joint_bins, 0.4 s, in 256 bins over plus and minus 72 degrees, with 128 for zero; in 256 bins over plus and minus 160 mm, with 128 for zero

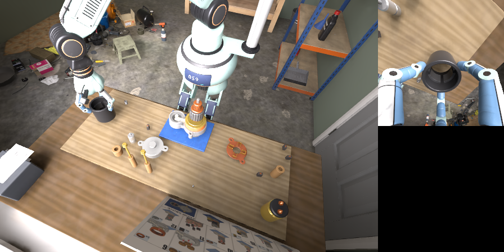R joints 28 32 93 6 47 58, 459 -257 897, 1 0 -100, 1 -100 0, 71, tips 0 -42 146, 37 22 146, -39 22 146. Torso joints 251. Base. Camera 782 206 1438, -54 -17 -82, -36 93 4

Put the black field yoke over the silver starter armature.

117 111 141 126 132 140 100 128 128 128 128 128 128 128 128 128 128 128 128 128
